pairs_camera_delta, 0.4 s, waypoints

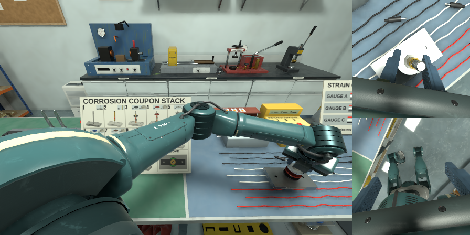R 292 14 76, 0 83 56, 72 39 -57, 110. L 425 166 498, 36 53 77, 67 42 -61, 36. Base. Head 44 34. Camera 503, 0 -83 -56

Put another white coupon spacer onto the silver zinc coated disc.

L: position x=+0 y=-40 z=-27 rotation rx=+0.0 ry=+0.1 rz=+0.0 | base forward=+0 left=+0 turn_left=+0.0
